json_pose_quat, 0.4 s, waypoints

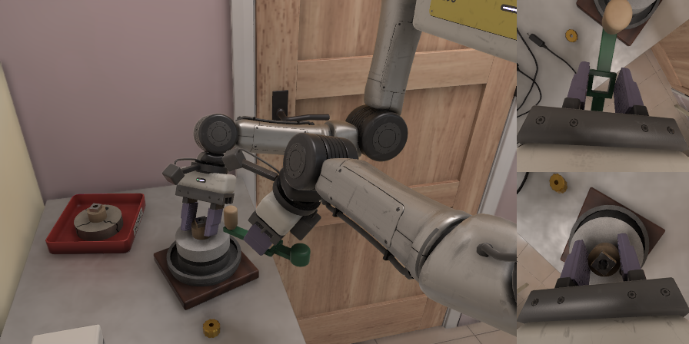R 488 -133 117, 31 39 -87, 77 -64 -1, 37. L 413 12 187, 30 -38 -88, -79 -61 0, 34. Base. Camera 592 510 611, -28 -82 -51, -95 32 0
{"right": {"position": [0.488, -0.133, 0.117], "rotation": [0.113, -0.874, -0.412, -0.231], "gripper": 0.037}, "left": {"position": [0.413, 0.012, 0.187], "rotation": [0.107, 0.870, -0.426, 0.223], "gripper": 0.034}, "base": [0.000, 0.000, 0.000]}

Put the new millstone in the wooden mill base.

{"right": {"position": [0.489, -0.133, 0.105], "gripper": 0.028}, "left": {"position": [0.414, 0.012, 0.188], "rotation": [0.108, 0.870, -0.427, 0.223], "gripper": 0.027}}
